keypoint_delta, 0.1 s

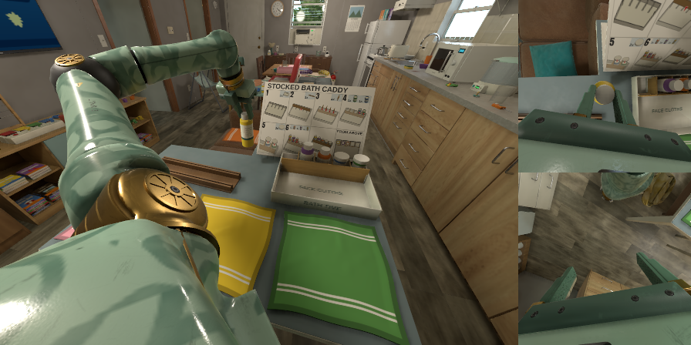R 399 195 -199, 0 100 0, -47 0 88, 110. L -47 230 621, 21 91 37, 88 -1 -48, 31. Base. Head 62 38. Camera 434, 0 61 79, 100 0 0

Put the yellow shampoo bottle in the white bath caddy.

R500500500 L522499494494499502515499495 B500500500 E500500
